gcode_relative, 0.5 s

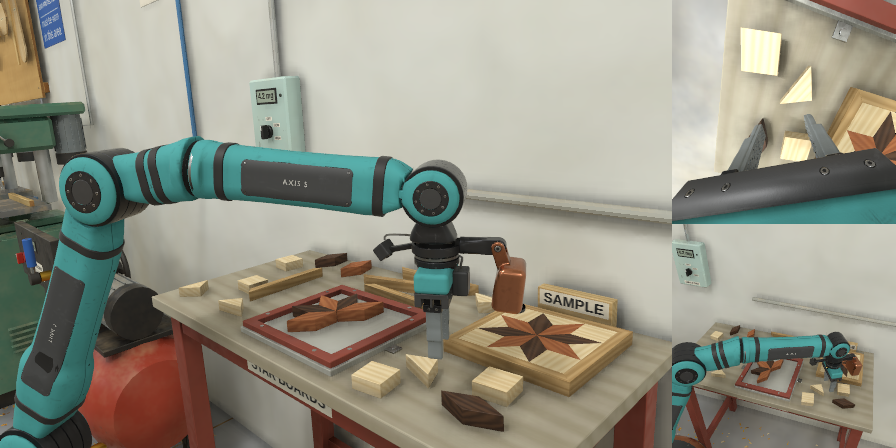R 735 -452 930, 0 1 -100, 58 81 1, 55. Camera 397 -1138 1291, 26 94 -22, 96 -28 -7

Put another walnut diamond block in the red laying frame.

G91 G1 X5.6 Y-66.3 Z-14.9 A0.1 B0.1 C-3.5 S55.2
